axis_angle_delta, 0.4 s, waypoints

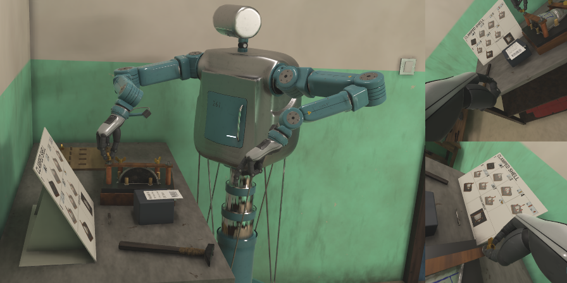R 601 -94 999, 0 0 -100, 100 4 0, 4, tips 15 33 124, 16 59 125, 6 45 63. L 379 359 988, 0 0 -100, -95 30 0, 0, tips 33 -78 95, 29 -110 121, 5 -40 64. Base. Camera 1661 1331 1535, -72 -65 -26, -68 73 6

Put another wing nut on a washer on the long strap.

right position: 0.0 0.0 -0.5; gripper: 0.0; thumb: 0.1 1.0 -0.3; index: 0.2 -0.9 -0.3; middle: 0.0 0.0 0.0
left thumb: 0.0 0.0 0.0; index: 0.0 0.0 0.0; middle: 0.0 0.0 0.0
